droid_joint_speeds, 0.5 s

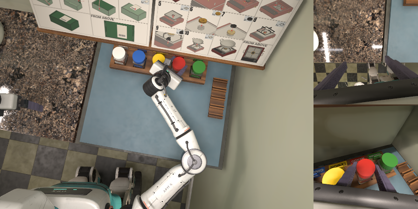R joints 96 50 -95 83 50 -76 75, 676 -427 131, 58 -43 -69, -59 -81 0, 57. L joints 116 34 -80 87 -68 114 -120, 440 175 279, 0 0 -100, 0 -100 0, 128. Torso joints 372. Base. Camera 332 -328 1158, 15 0 -99, 2 -100 1

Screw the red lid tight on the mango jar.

[-0.04, -0.41, 0.02, -0.48, -0.05, -0.42, 0.40, 0.63, 0.00, 0.00, 0.00, 0.00, 0.00, 0.00, 0.00, 0.00, 0.000, 0.000, 0.000, 0.000]
